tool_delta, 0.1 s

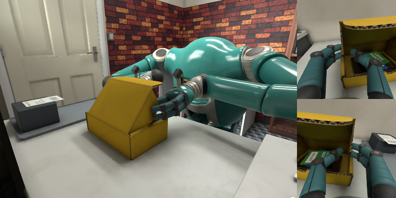R -120 161 529, -64 16 -75, -77 -14 62, 17, tips 0 -17 145, 12 19 147, -12 16 147. L 8 158 402, -75 15 -64, -63 13 77, 18, tips 0 17 145, 12 -18 147, -12 -17 146. Base. Camera 252, 0 30 96, 100 2 0

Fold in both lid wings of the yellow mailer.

R499499500500500500497t500500500i500496499m500500500 L500500500500500500499t500500500i500503500m500501500 B500500500
